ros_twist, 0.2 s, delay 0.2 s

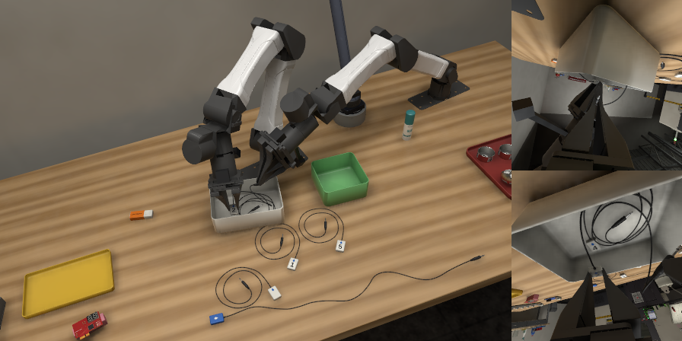R 199 -478 891, 50 -17 -85, 39 92 4, 19. L 184 -390 918, 15 -92 -37, 98 17 -2, 5. Camera 910 -663 1738, -66 24 -71, 44 89 -11

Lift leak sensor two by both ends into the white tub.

right_twist: {linear: {x: 0.000, y: 0.001, z: -0.053}, angular: {x: 0.00, y: 0.03, z: 0.03}}
right_gripper: {position: 0.009}
left_twist: {linear: {x: 0.002, y: 0.000, z: -0.039}, angular: {x: 0.07, y: 0.01, z: 0.00}}
left_gripper: {position: 0.000}
